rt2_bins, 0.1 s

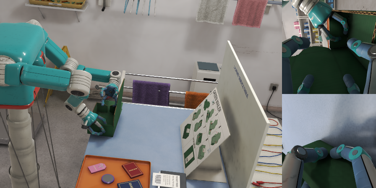R 452 -126 30, 70 -9 -71, -40 77 -49, 20, tips 0 -12 121, 11 0 121, 0 22 121, -20 0 122. L 473 57 104, -17 -97 -17, -66 24 -72, 77, tips 0 44 123, 46 0 123, 0 -45 123, -44 0 123. Base. Camera 481 -1591 1087, 9 87 -49, 99 -5 9

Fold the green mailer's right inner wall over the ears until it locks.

0 128 128 128 128 128 127 214 128 128 128 128 128 128 128 128 128 128 128 128 128 128 128 128 128 128 74 128 128 128 128 128 128 128 128 128 127 128 128 128 128 128
